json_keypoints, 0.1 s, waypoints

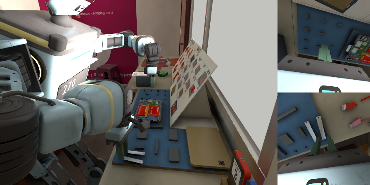R 352 -212 42, 0 0 -100, -18 -98 0, 23. L 408 301 76, 0 0 -100, 0 -100 0, 0. Base. Camera 491 -656 460, -16 90 -40, 99 15 -4
{"right": {"points": [352.9, -212.1, 162.2, 356.3, -190.7, 42.3, 348.5, -233.0, 42.2]}, "left": {"points": [408.3, 300.9, 196.0, 408.4, 291.3, 76.0, 408.5, 311.3, 76.1]}, "base": [0.0, 0.0, 0.000]}

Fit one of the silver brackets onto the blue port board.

{"right": {"points": [352.5, -211.7, 162.4, 356.0, -190.4, 42.4, 348.1, -232.7, 42.4]}, "left": {"points": [408.6, 301.0, 195.2, 408.8, 291.4, 75.1, 408.7, 311.4, 75.2]}, "base": [0.0, 0.6, 0.000]}
